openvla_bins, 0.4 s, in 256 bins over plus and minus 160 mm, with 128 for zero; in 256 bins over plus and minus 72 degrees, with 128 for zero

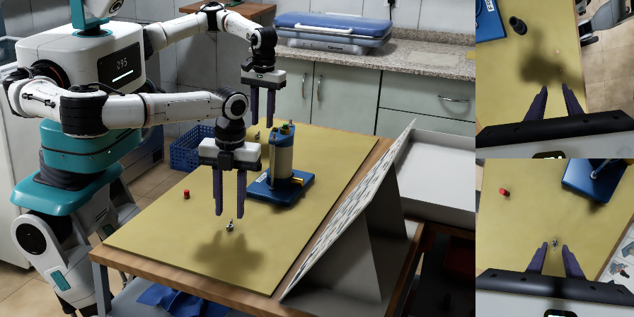R -18 118 1289, -1 91 42, 97 11 -22, 38. L 75 -112 1737, -1 91 42, -87 -21 45, 39. Base. Camera 713, 1 -91 -42

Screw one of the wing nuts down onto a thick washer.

128 149 137 128 128 128 77 128 128 128 128 128 128 77 128 128 128
